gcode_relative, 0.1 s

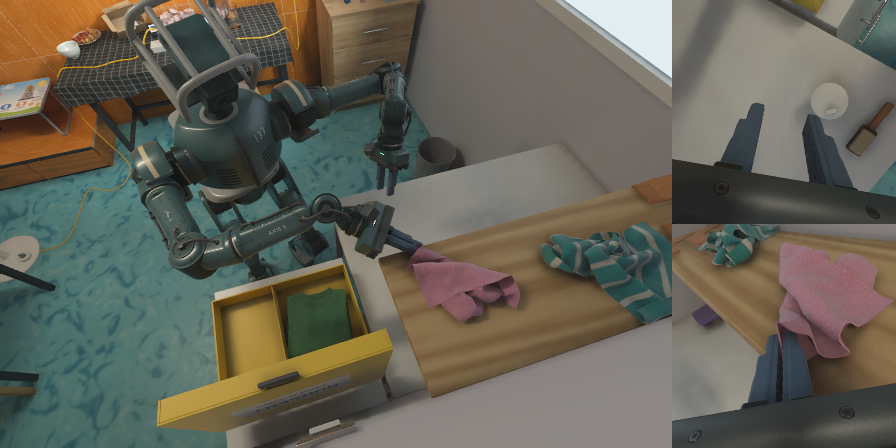R 622 168 1138, 79 55 -28, 58 -82 1, 2. L 404 285 1022, 35 -30 -89, -93 0 -37, 35. Base. Camera 763 -122 1730, -42 27 -86, 58 81 -3

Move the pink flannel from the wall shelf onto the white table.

T1 G91 G1 X-2.0 Y-1.5 Z10.7 A-0.4 B0.8 C0.4 S0.0
